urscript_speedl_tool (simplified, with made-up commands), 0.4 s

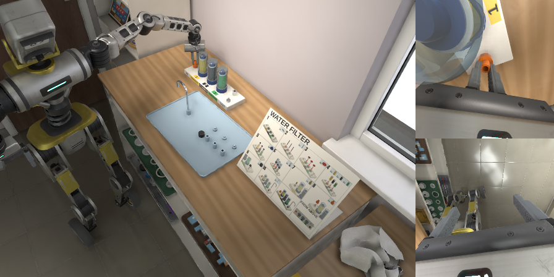R -608 813 582, 0 100 0, -67 0 -74, 110. L -69 1037 1527, 0 100 0, -100 0 -1, 15. Base. Camera 1111, 0 74 67, 100 0 0

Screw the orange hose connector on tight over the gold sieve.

right: speedl(in_tool([0.000, 0.000, 0.000, 0.00, 0.00, 0.00]), a=5)
right: rq_move(0)
left: speedl(in_tool([0.000, 0.000, 0.000, -0.01, 0.00, -0.34]), a=5)
left: rq_move(185)
set_base([0.000, 0.000, 0.000])
